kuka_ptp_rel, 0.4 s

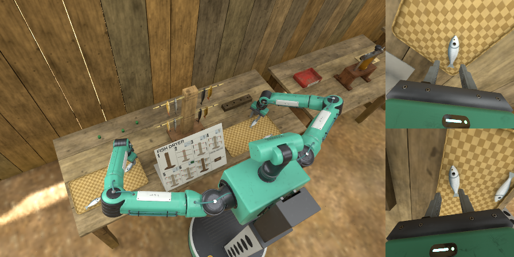R joints 103 69 -124 108 -88 65 102, 515 -403 68, 0 9 -100, -91 -41 -4, 39. L joints 103 66 -125 93 -80 64 143, 570 468 68, 1 -10 -100, 86 52 -4, 45. Torso joints 590. Base. Camera -146 547 1481, 45 -31 -84, -46 -88 8

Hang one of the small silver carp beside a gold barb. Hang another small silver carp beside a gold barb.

R: PTP_REL {A1 -1.13, A2 0.36, A3 0.58, A4 1.22, A5 -5.17, A6 2.19, A7 3.88}
L: PTP_REL {A1 -2.87, A2 0.79, A3 3.19, A4 0.72, A5 -5.82, A6 2.50, A7 4.75}
SET_torso({t1 1.9})
